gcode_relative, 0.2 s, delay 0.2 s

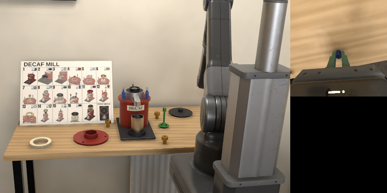R 417 -144 29, 0 0 -100, -19 -98 0, 17. Base. Camera -926 435 652, 93 -18 -32, -18 -98 3

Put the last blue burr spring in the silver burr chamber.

G91 G1 X8.4 Y11.8 Z24.8 A0.0 B0.0 C0.0 S10.6
